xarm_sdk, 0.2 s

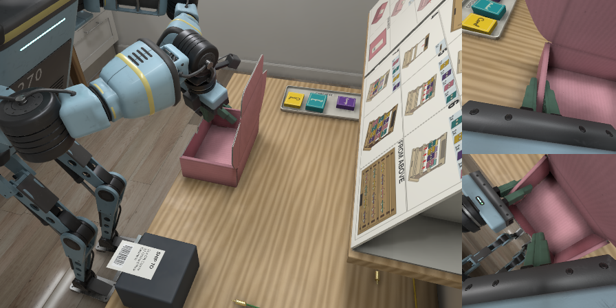R 570 -15 131, -4 30 -95, 88 -44 -17, 0. L 595 104 41, 78 -2 -63, -2 -100 0, 9. Base. Camera 838 -690 682, -22 69 -69, 96 27 -3
right.set_servo_cartesian([570.4, -15.5, 130.9, -169.8, -14.2, 61.3])
right.set_gripper_position(0)
left.set_servo_cartesian([595.0, 103.8, 40.5, 179.6, -51.2, -0.6])
left.set_gripper_position(70)
base.move(0.0, 0.0, 0.0)

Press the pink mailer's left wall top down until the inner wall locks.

right.set_servo_cartesian([578.2, 10.5, 129.4, -160.6, -14.2, 37.0])
left.set_servo_cartesian([595.3, 103.9, 40.4, 179.3, -51.3, -0.5])
left.set_gripper_position(54)
base.move(0.1, 0.0, 0.0)
